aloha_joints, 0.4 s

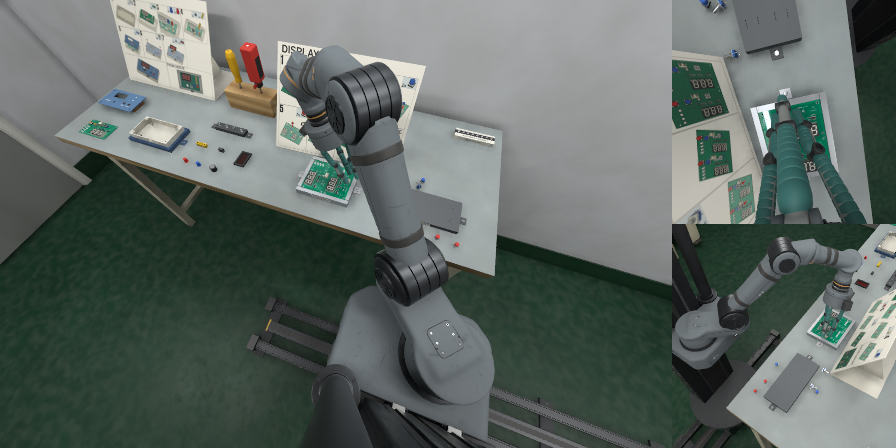R joints -43 -5 37 81 -45 96 85, 459 306 58, 1 -40 -92, -87 -46 19, 25. Torso joints 621. Base. Camera 1 190 635, 44 15 -88, 33 -94 0
[-0.758, -0.087, 0.648, 1.408, -0.791, 1.678, 1.478, 0.19, 0.621, 0.000, 0.000, 0.000]

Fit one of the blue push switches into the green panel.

[-0.713, -0.167, 0.306, 1.827, -0.768, 1.444, 1.314, 0.31, 0.621, 0.000, 0.000, 0.000]
